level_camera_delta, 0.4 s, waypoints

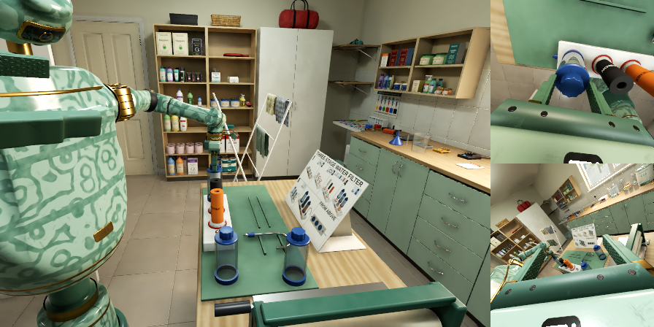R -174 19 246, 62 7 78, 71 36 -60, 110. L -128 389 1083, -3 100 1, 7 2 -100, 58. Base. Camera 608, 1 33 94, 100 -2 0

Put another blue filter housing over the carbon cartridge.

R500500500 L500494501500501500499 B500500500
